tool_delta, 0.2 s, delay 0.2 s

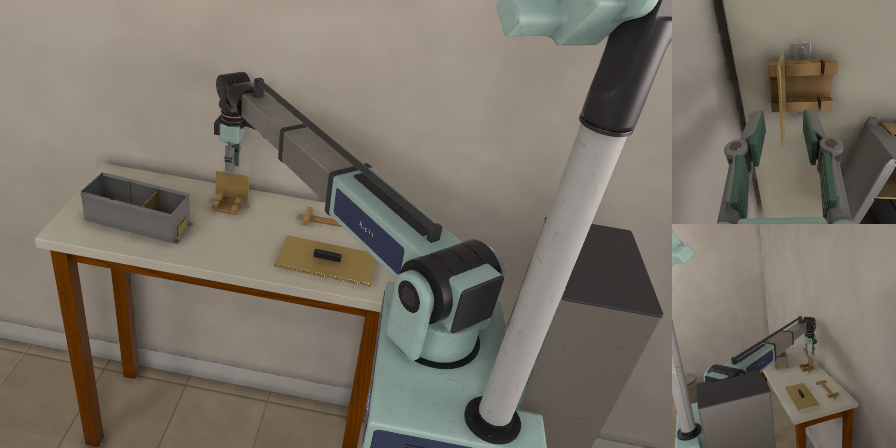R -183 936 1551, 0 100 0, -15 0 -99, 36. Base. Camera 1050, 6 58 81, 99 -11 0

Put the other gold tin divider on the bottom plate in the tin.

R501500509500500500500
